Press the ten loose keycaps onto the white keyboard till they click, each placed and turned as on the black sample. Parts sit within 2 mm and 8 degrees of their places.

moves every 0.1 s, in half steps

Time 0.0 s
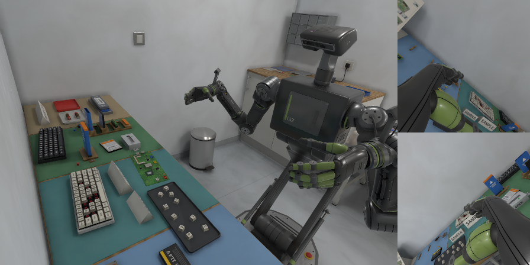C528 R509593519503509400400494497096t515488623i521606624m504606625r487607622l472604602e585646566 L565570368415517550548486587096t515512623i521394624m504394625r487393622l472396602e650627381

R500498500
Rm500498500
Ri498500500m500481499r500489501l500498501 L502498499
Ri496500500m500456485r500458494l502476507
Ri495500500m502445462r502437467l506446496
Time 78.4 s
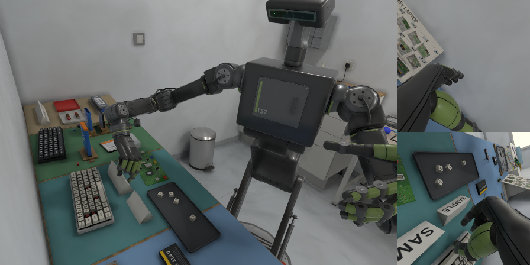C528 R449634419476592468588507452018t514524624i515570625m506544575r491540565l479539559e471596508 L558548323404518522520486597096t515512623i521394624m504394625r487393622l472396602e635605361

R612508513498436491500
R611514511499438493500
R608522511499440493500
R600534510499444493500
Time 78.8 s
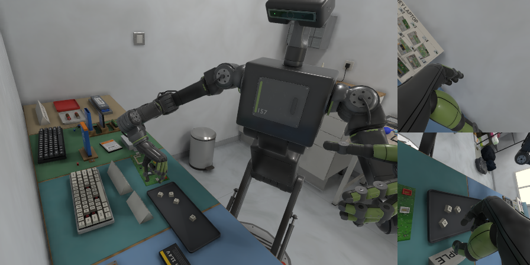C528 R473639421497592461600502496018t514524624i515570625m506544575r491540565l479539559e473599507 L558548323404518522520486597096t515512623i521394624m504394625r487393622l472396602e635605361

R586542508499450493500
R563544506499464496500
R547540504500474497500
R525524503500486497500
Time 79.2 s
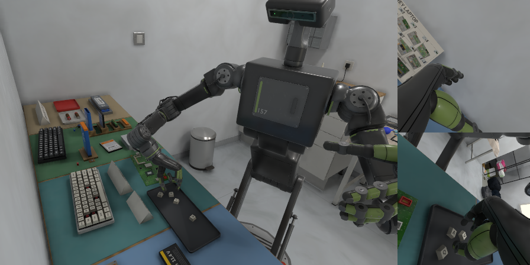C528 R486648422510592462598499522018t514524624i515570625m506544575r491540565l479539559e476604503 L558548323404518522520486597096t515512623i521394624m504394625r487393622l472396602e635605361

hold
hold
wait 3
R500500503
hold
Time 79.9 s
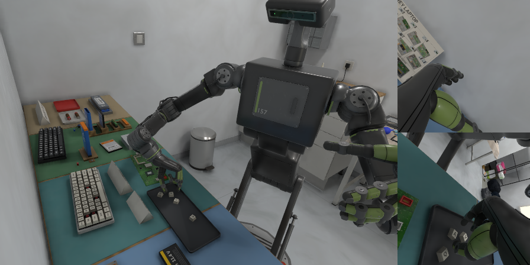C528 R486649422510592462598498522018t514524624i515570625m506544575r491540565l479539559e476605502 L558548323404518522520486597096t515512623i521394624m504394625r487393622l472396602e635605361

hold
hold
R502508499500502500500t501505500i500496500
R500518497
R502518499500502500500t501505500i500496500
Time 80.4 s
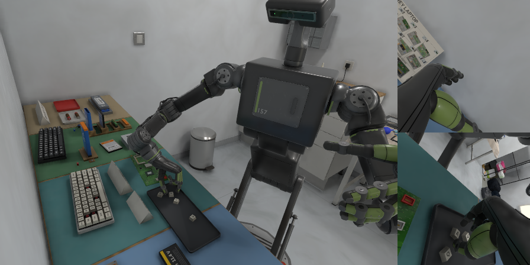C528 R486651422510592462598498521013t515527624i515567625m506544575r491540565l479539559e477606502 L558548323404518522520486597096t515512623i521394624m504394625r487393622l472396602e635605361

R502510499t500505500i500496500
Rt500504500i500496500
R501502502t500504500i500496500
Rt501505500i500495500
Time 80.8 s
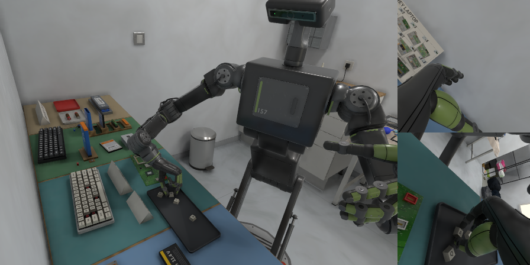C528 R486652422510592462598498521007t514531625i516563625m506544575r491540565l479539559e477606502 L558548323404518522520486597096t515512623i521394624m504394625r487393622l472396602e635605361

Rt501505500i500495500
Rt501506500i500495500
R503500500t501503499i500498499
R503488500t502507498i501494498m500500498r499501499l500500499
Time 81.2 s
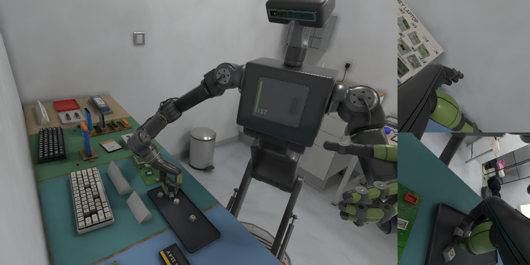C528 R486652422510592462598498520003t513534625i516560626m506544575r491540565l479539559e477606502 L558548323404518522520486597096t515512623i521394624m504394625r487393622l472396602e635606361

R500474500500504500500t502508497i501493497m500500497r500500497l501500497
R488468494500520500500t501506498i501494498r500500497
R477472487500538500500t501505499i501495499m500500497r500500497
R464472480500558500500m500500497l500501498
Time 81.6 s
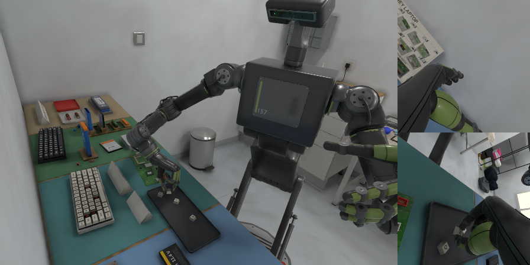C528 R483647420504592461600498505003t514534624i516559625m506544572r490540562l479539557e476604505 L558548323404518522520486597096t515512623i521394624m504394625r487393622l472396602e635605361

R456472474500572500500m500500497r500501498
R451474470500580500500
R447480468500582500500
R444484465500584500500m500500499e515512509
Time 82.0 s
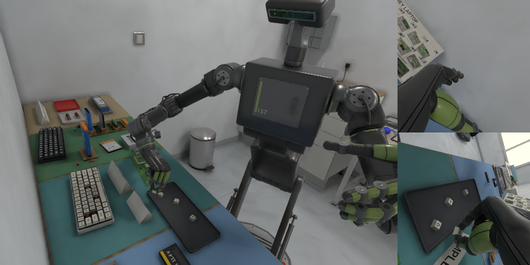C528 R471642414482592466586498449003t514534625i516559626m506544569r490541561l479540555e478603510 L558548323404518522520486597096t515512623i521394624m504394625r487393622l472396602e635605361

R446488464498586501500t501507498i501494498m500500498l500500499e517522496
R446490464500586503500i501493498r499501499l500501499e519530482
R444492462500586500500t501509497i501492497m500500498r499501498l500501498e523542461
R443492461498586501500m500500498e527552440
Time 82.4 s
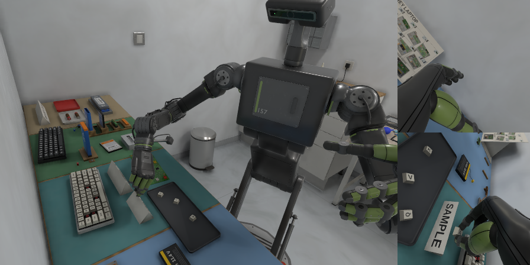C528 R457640407465592484537498407002t514534625i516559626m506544567r490541560l478541554e482610506 L558548323404518522520486597096t515512623i521394624m504394625r487393622l472396602e635605361

R442492462500586503500m500500498r500501498e529554421
R442492462501586502500i501492498
R442494462501586502500
R439500462501586502500
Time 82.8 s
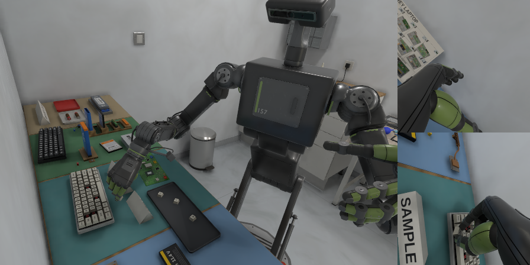C528 R444639399463592509473498404002t514535624i516559626m507544565r490542558l478541553e488619486 L558548323404518522520486597096t515512623i521394624m504394625r487393622l472396602e635605361

R439504462501586502500
R441508465501582502500
R447512468501574502500
R457514475501560502500
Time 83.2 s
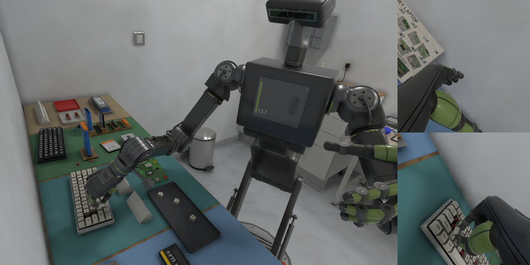C528 R431642393475592529423499437002t514535624i516559626m507544565r490542558l478541553e491619461 L558548323404518522520486597096t515512623i521394624m504394625r487393622l472396602e635605361

R471512482502544503500
R485506491501524502500
R496500498t500507499i501492498l500500499
Rt500505499i501494498m500500501l501500500
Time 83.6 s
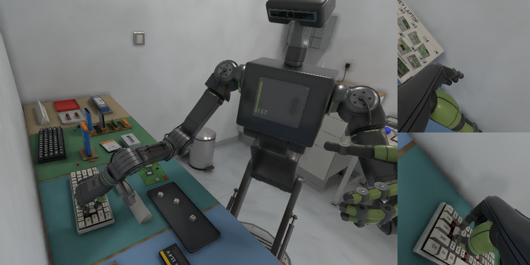C528 R427644390481592534411499454002t514535624i516559626m507544565r490542558l478541553e492616452 L558548323404518522520486597096t515512623i521394624m504394625r487393622l472396602e635605361

R501498502501500502500m500500502r500499501l501500501
R501498502r500499502
Rm500500502l500499502
hold
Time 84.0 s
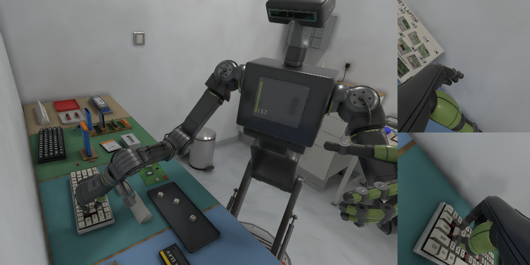C528 R427644390481592535411499454002t514534625i516559626m507544567r490541560l478540554e492615452 L558548323404518522520486597096t515512623i521394624m504394625r487393622l472396602e635605361

R502502503498504501500
R502506503500508503500
R502508503
R501504502
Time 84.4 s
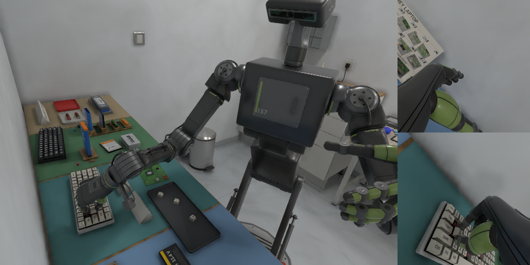C528 R428646390481592535410497457002t514534625i516559626m507544568r490541560l478540555e493616451 L558548323404518522520486597096t515512623i521394624m504394625r487393622l472396602e635605361

R501502502
hold
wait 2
Rt500503499i500497499
R500500503t501500500i500499500
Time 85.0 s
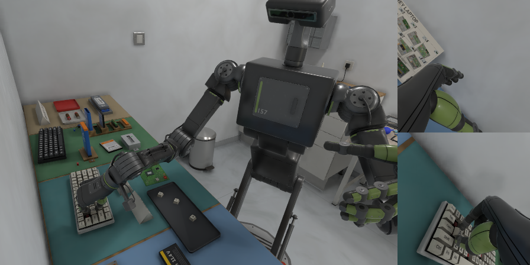C528 R428646390481592535410497457003t514534625i516559626m507544568r490541560l478540555e493616451 L558548323404518522520486597096t515512623i521394624m504394625r487393622l472396602e635605361

R500498503t500498500i500502500
Rt500496500i500504500
R501492502t500490500i499511500m500500502r500500502l500500501
R502490503499500498500t501491500i499509500r500499503l500500502
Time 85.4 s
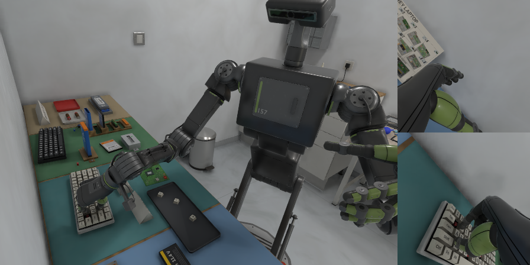C528 R428646390481592535410497457010t514529625i516564626m507544568r490541560l478540555e493616451 L558548323404518522520486597096t515512623i521394624m504394625r487393622l472396602e635605361

R511490507502496493500t501495500m500500502r500498503
R517492512507494487500m500500502r500499503l500500502
R518494513509492483500m500500502
R519494511508492484500m500500502r500500502l501500502
